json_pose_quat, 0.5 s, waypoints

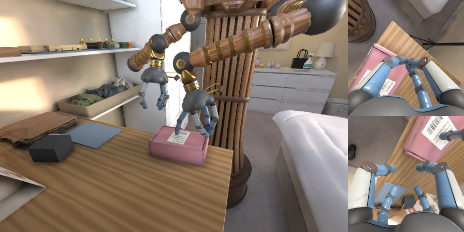R 543 -288 949, 24 -4 -97, 95 -20 24, 80, tips 0 -50 179, 50 0 179, 0 50 179, -49 0 179. L 621 6 899, 4 39 -92, 8 92 39, 133, tips 0 10 179, 13 -1 181, 2 -142 159, -13 0 181. Base. Camera 1193 100 1235, -84 -35 -42, -38 92 -1
{"right": {"position": [0.543, -0.288, 0.949], "rotation": [0.092, 0.769, 0.628, 0.078], "gripper": 0.080, "thumb": [0.000, -0.050, 0.179], "index": [0.050, 0.000, 0.179], "middle": [0.000, 0.050, 0.179], "ring": [-0.049, 0.000, 0.179]}, "left": {"position": [0.621, 0.006, 0.899], "rotation": [0.012, 0.045, 0.979, 0.197], "gripper": 0.133, "thumb": [0.000, 0.010, 0.179], "index": [0.013, -0.001, 0.181], "middle": [0.002, -0.142, 0.159], "ring": [-0.013, 0.000, 0.181]}, "base": [0.000, 0.000, 0.000]}

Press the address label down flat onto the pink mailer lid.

{"right": {"position": [0.543, -0.287, 0.949], "rotation": [0.093, 0.769, 0.628, 0.077], "gripper": 0.079, "middle": [0.000, 0.050, 0.180], "ring": [-0.050, 0.000, 0.179]}, "left": {"position": [0.618, 0.016, 0.870], "rotation": [0.008, 0.045, 0.978, 0.202], "gripper": 0.130, "index": [0.010, 0.000, 0.179], "middle": [-0.002, -0.140, 0.161], "ring": [-0.010, 0.000, 0.179]}, "base": [0.000, 0.001, 0.001]}
